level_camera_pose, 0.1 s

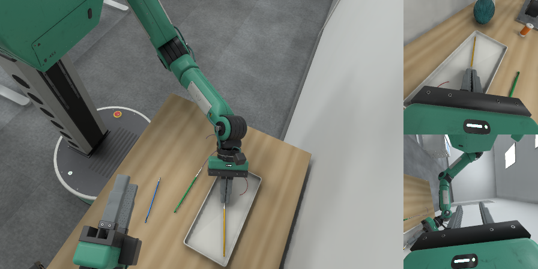R -99 420 129, 14 -4 99, -9 -100 -2, 40. L 119 727 196, -2 62 -79, -100 1 3, 3. Camera 754, 6 87 49, 100 -7 0
R475605282514496599491400498040 L530682299498562421400501503003

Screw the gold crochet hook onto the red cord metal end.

L530683299498562421400500503000
